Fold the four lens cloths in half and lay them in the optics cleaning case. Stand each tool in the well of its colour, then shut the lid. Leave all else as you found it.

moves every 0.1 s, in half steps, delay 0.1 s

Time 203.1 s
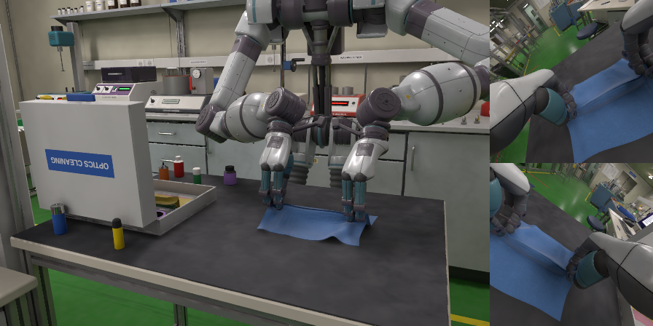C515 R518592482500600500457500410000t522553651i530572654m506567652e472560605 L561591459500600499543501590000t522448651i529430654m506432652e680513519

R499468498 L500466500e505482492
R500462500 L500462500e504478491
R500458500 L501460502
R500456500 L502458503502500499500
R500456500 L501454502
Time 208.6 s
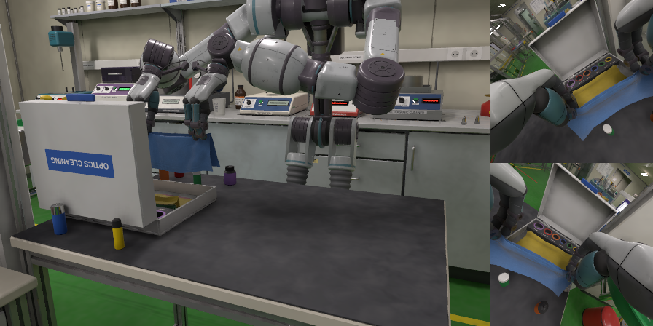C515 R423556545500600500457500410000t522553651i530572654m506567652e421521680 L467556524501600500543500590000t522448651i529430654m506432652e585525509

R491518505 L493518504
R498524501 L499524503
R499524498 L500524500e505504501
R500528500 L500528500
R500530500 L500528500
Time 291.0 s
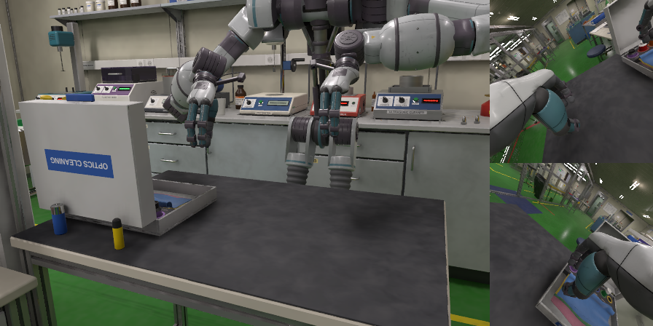C515 R473557508496598479483478404046t521525653i530591655m506591655e436546645 L554550499494598484534517592045t521474653i530409655m506409655e680489509

R575484556491484501500e499500542
R574486554492484498500
R566486549492484498500
R560488543493486500500
R553490538493488500500
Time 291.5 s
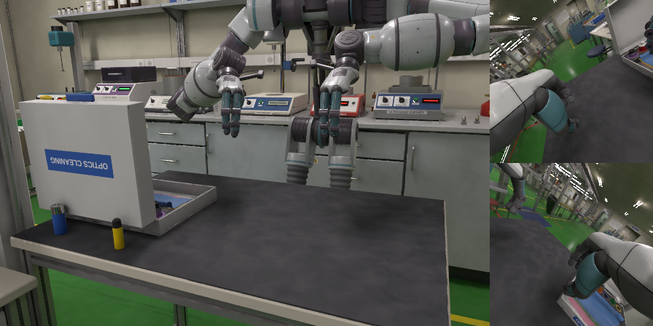C515 R492552522499595470497470405046t521525653i530591655m506591655e437547656 L554550499494598484534518592045t521474653i530409655m506409655e680489509

R541494529496490500500
R527496519497494499500
R515496510499496498500
hold
hold
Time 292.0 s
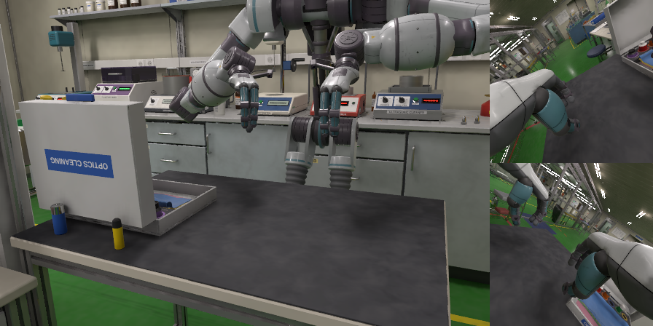C515 R502550529501594466504466406046t521525653i530591655m506591655e438548661 L554550499494598484534518592045t521474653i530409655m506409655e680489509

R500500500500500500500
R500500500
hold
B499503499
B499506497
B498509495
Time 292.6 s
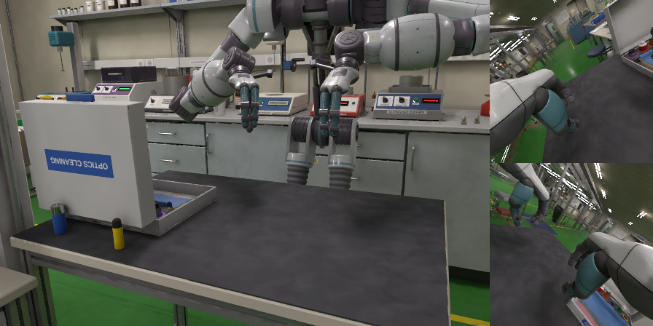C515 R502550529502594466504466406046t521525653i530591655m506591655e439548661 L554550499494598484534518592045t521474653i530409655m506409655e680489509

B497512494
B497515492
B496518491
B495521490
B495523488
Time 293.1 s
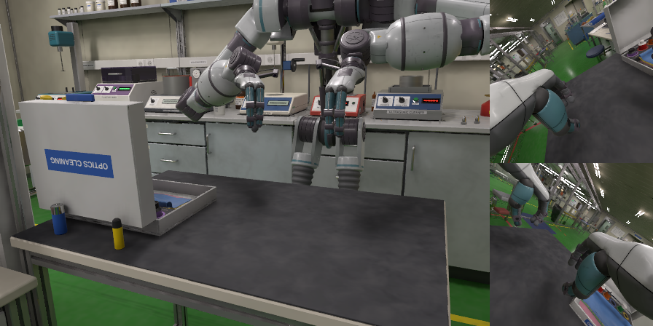C515 R506550529501594466502466406046t521525653i530591655m506591655e446548663 L557550498493598484536518592045t521474653i530409655m506409655e684489504

B495525487
B494528486
B493530485
B493532484
B493534483
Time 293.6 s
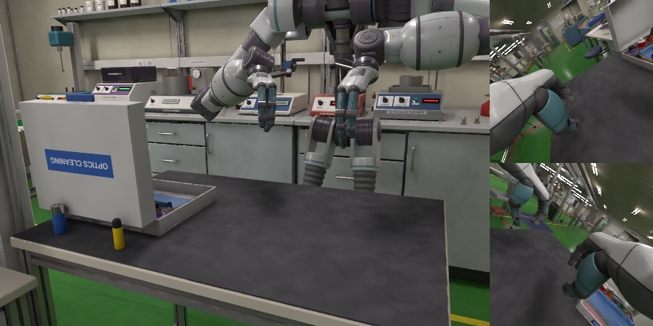C515 R516550529499594466497466406046t521525653i530591655m506591655e462548666 L565550495493598484541517590045t521474653i530409655m506409655e691489495

B493536482
B492537481
B492538481
B492539480
B492539480
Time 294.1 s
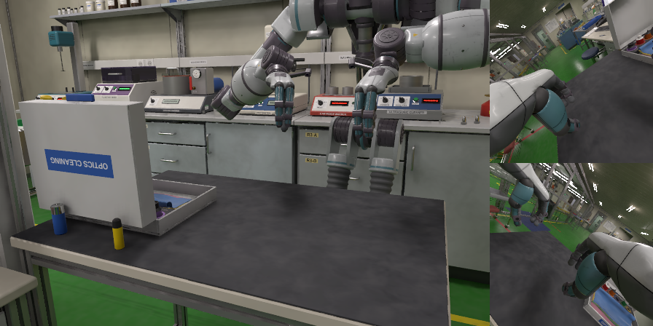C515 R527550529497594466492466406046t521525653i530591655m506591655e484548668 L574551491492598485546517587045t521474653i530409655m506409655e701489483

B491540480
B491540480
B491540479
B492540480
B492540480
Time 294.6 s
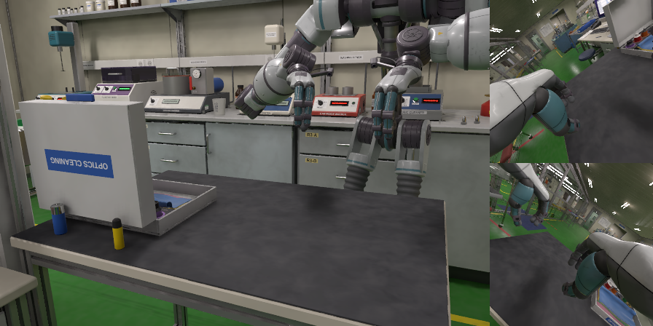C515 R542550527494594466484466407046t521525653i530591655m506591655e508548670 L586550486490598485553518583045t521474653i530409655m506409655e710489468

B492539481
B492537481
B492536482
B493535482
B493533483
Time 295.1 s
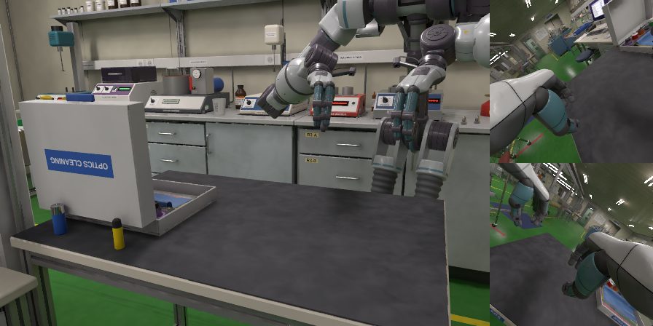C515 R555550524492594467477466409046t521525653i530591655m506591655e531548669 L596550480489598486559518579045t521474653i530409655m506409655e719489453

B493531484
B493529485
B494527486
B495525488
B495522489
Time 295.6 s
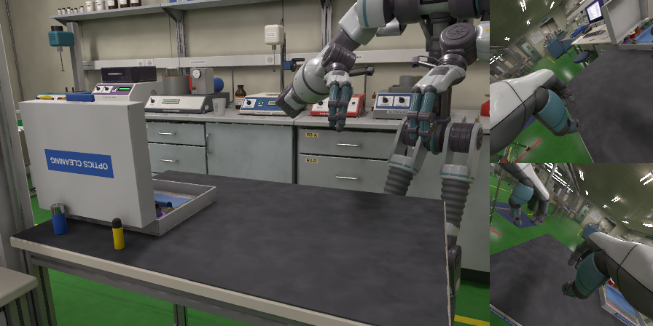C515 R565550521490594467472466410046t521525653i530591655m506591655e550548667 L603550475488598487564518575045t521474653i530409655m506409655e724489441

B496519490
B497517491
B497514493
B497511495
B498508496
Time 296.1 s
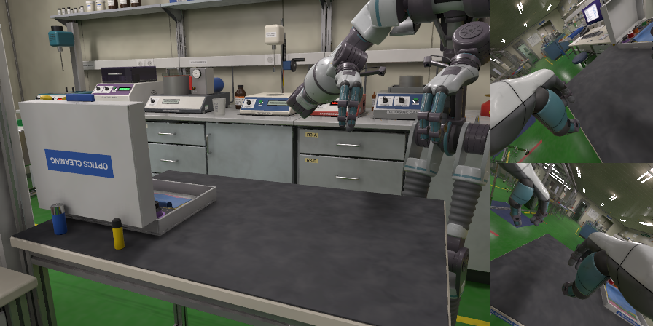C515 R571550519489594468469466411046t521525653i530591655m506591655e561548665 L607550471488598487566518573045t521474653i530409655m506409655e727489433

B499505497
hold
B500501499
B500502497
B500504494
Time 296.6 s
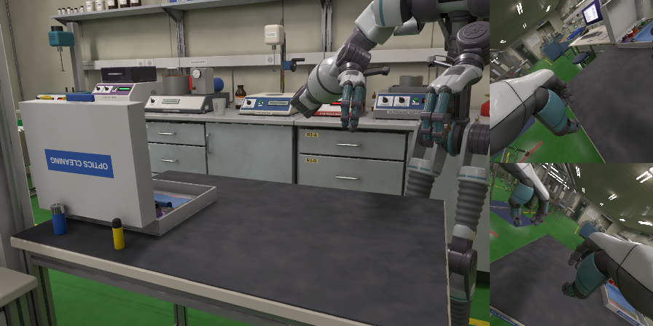C515 R572550518488594468468466412046t521525653i530591655m506591655e564548665 L609550470488598487567518572045t521474653i530409655m506409655e728489431

B500507492
B501509490
B501511487
B501512485
B501514482
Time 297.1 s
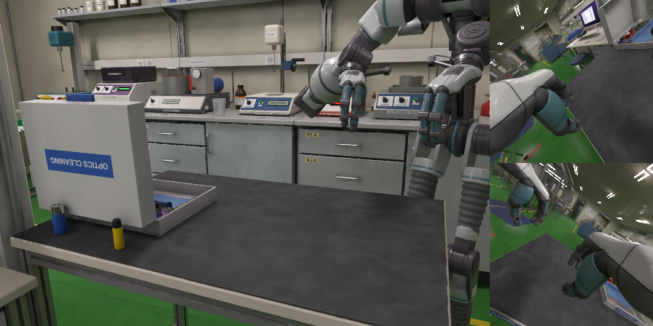C515 R573550519487594468465466413046t521525653i530591655m506591655e569548666 L607550470488598488569518570045t521474653i530409655m506409655e725489426

B501516480
B501518478
B501519477
B502521474
B502522472
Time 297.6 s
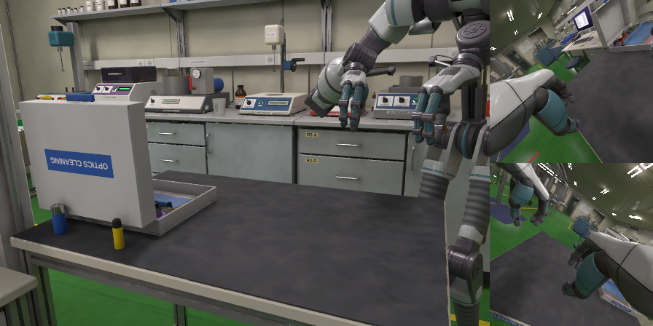C515 R573550520485594469459466415046t521525653i530591655m506591655e581548666 L604550468487598488574518565045t521474653i530409655m506409655e718489416

B502524470
B502526468
B502527466
B503528465
B503530463
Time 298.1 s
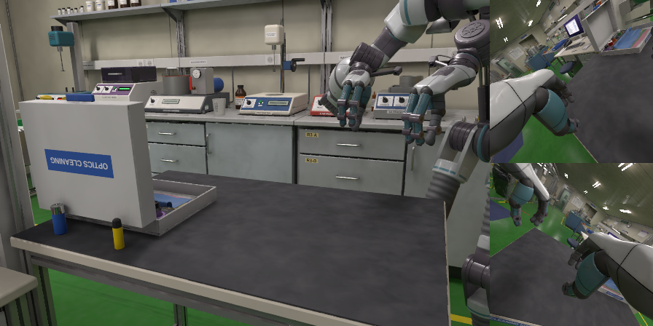C515 R574550521482594471449466421046t521525653i530591655m506591655e598548666 L598550466485598490581518555045t521474653i530409655m506409655e706489401

B503531461
B503532460
B503533459
B503535457
B503536456
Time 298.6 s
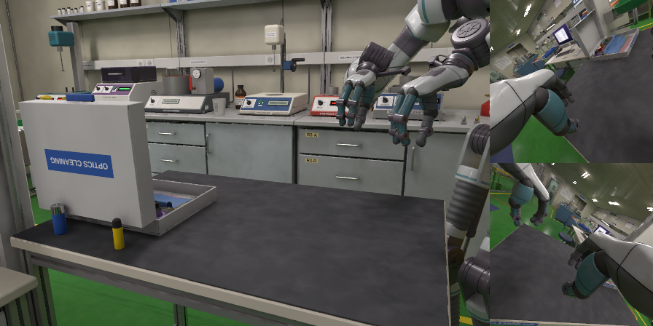C515 R574550523478594474439466428046t521525653i530591655m506591655e620548662 L592550465484598492588518544045t521474653i530409655m506409655e688489385

B503537455
B504537453
B504538452
B504539452
B504539451
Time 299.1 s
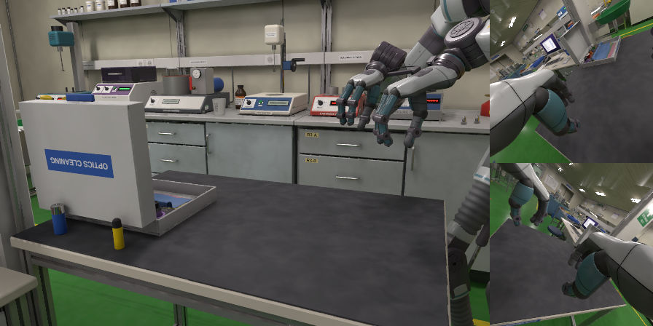C515 R576550524474594478428466440046t521525653i530591655m506591655e645548654 L583550464483598495594518529045t521474653i530409655m506409655e664489369

B504539450
B504540450
B504541450
B504541449
B504541449
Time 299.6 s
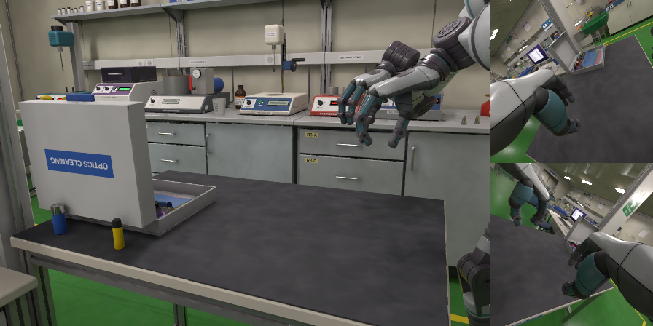C515 R578550526470594484417466456046t521525653i530591655m506591655e670548641 L573550466483598499598518509045t521474653i530409655m506409655e636489357

B504541449
B504541449
B504541448
B504541449
B504541449
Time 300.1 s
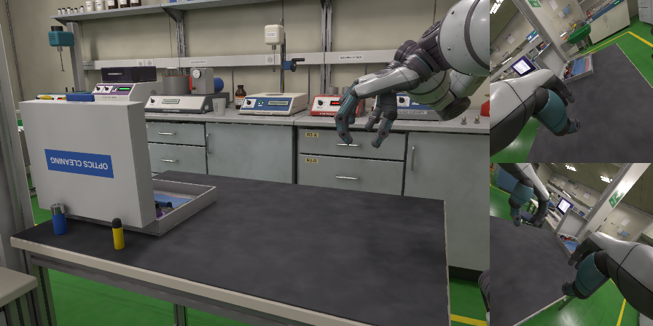C515 R581550527467594490410466472046t521525653i530591655m506591655e693548622 L564550469483598502598518490045t521474653i530409655m506409655e605489350

B504541450
B504540450
B504539451
B504539452
B504538453
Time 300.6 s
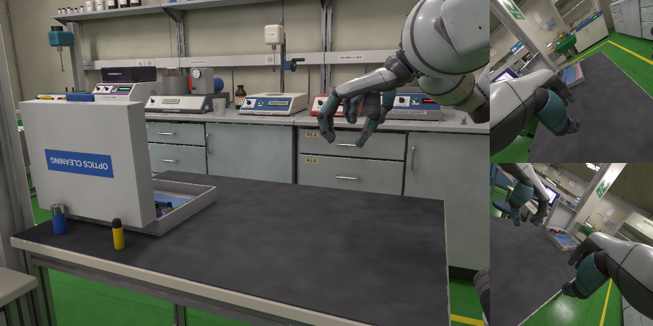C515 R583550527466594496407466488046t521525653i530591655m506591655e711548600 L557550473483598505595518474045t521474653i530409655m506409655e573489349

B504537453
B504536454
B503536456
B503535457
B503534458
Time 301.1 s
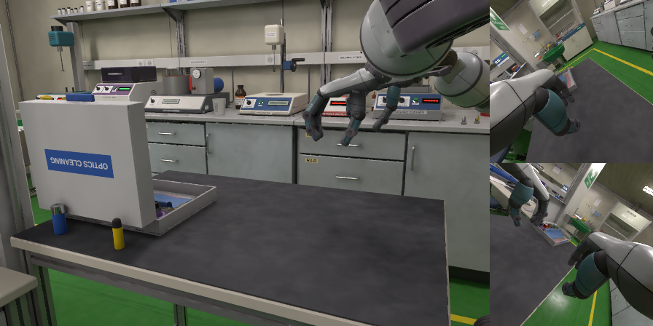C515 R585550528466594502406466506046t521525653i530591655m506591655e724548577 L549550479484598508588517456045t521474653i530409655m506409655e545489354

B503532460
B503531461
B503530463
B502529464
B502527466
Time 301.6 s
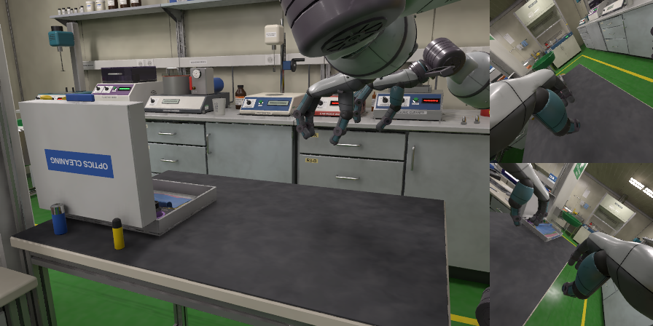C515 R587550528467594507408466520046t521525653i530591655m506591655e731548555 L544550485486598510580517443045t521474653i530409655m506409655e521489362

B502525468
B502524470
B502523472
B502521474
B501519476
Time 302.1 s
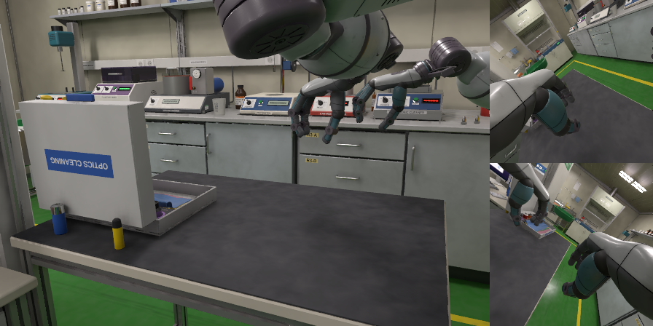C515 R589550527468594511411466531046t521525653i530591655m506591655e735548537 L541550490487598512573518434045t521474653i530409655m506409655e504489370

B501518478
B501516480
B501514482
B501512485
B501511487
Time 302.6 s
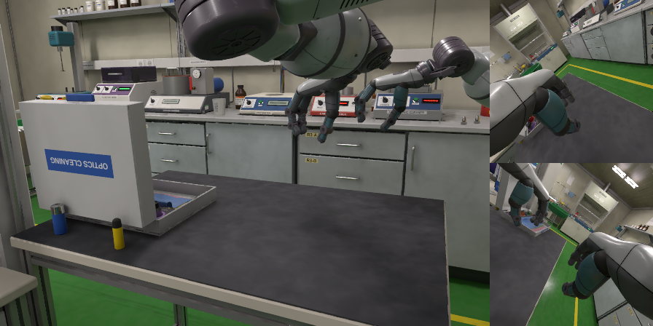C515 R590550527469594514414466537046t521525653i530591655m506591655e737548525 L540550493488598513568518429045t521474653i530409655m506409655e493489377

B501509489
B500507491
B500505494
B500503496
hold
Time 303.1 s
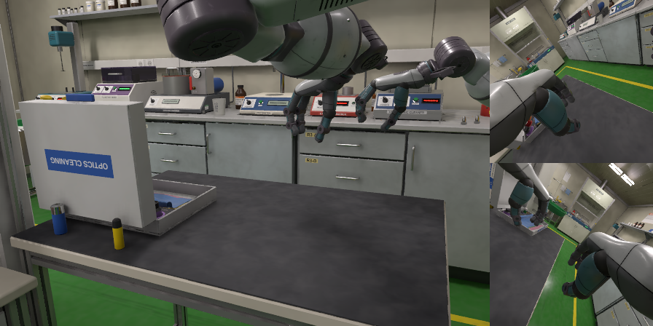C515 R590550527469594515415466541046t521525653i530591655m506591655e737548519 L539550495489598513565517426045t521474653i530409655m506409655e487489381

hold
hold
hold
L500500500
L501500502
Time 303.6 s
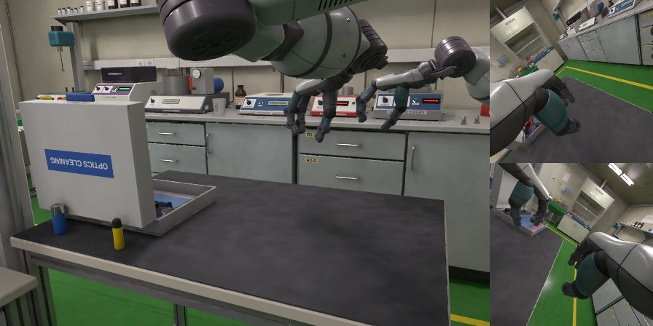C515 R591550527469594515416466541046t521525653i530591655m506591655e737548519 L539550496489598513565518426045t521474653i530409655m506409655e487489381

L504502502499500498500
L505502504499502498500e503510498
L506502503500502496500e504514495
L506504503500502496500e503514498
L508506505500502496500e503514501
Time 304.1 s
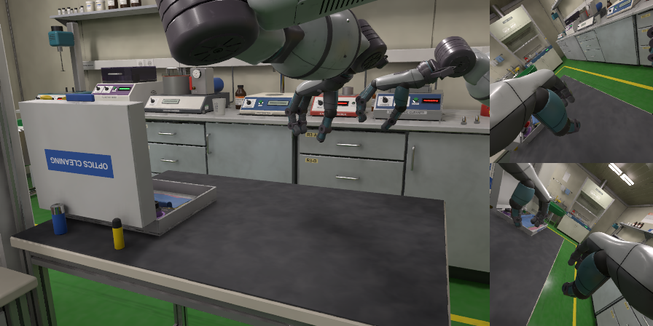C515 R591550527469594515416466541046t521525653i530591655m506591655e737548519 L540551496491599513564516425045t521474653i530409655m506409655e487490381

L509502507500502496500e504516500
L510502508499504494500e506518499
L511506507499504494500e508522498
L511506507499502494500e508524498
L512504509500502493500e510524497
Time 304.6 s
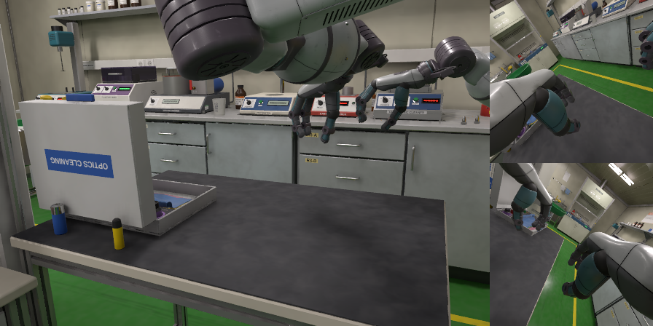C515 R591550527469594515416466541046t521525653i530591655m506591655e737548519 L543552498496599512563512423045t521474653i530409655m506409655e489495381

L512504509499504491500e509526495
L512506509499504491500e510530494
L512506509499504491500e512532493
L512504509500504488500e514532492
L512506509500504488500e514534489
